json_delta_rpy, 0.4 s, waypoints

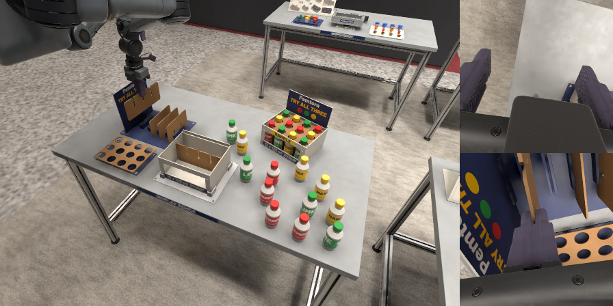R 350 54 188, 0 3 -100, 19 -98 -3, 2. L 576 392 285, 7 0 -100, 32 -95 2, 94. Base. Camera -197 -935 826, 55 48 -68, 66 -75 1

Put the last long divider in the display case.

{"right": {"position": {"x": -15.8, "y": -75.8, "z": 45.1}, "rotation": {"roll": -0.5, "pitch": 0.5, "yaw": -16.2}, "grip": 0.00}, "left": {"position": {"x": -0.1, "y": -0.3, "z": -0.2}}, "base": {"forward": 0.0, "left": 0.2, "turn_left": 0.0}}
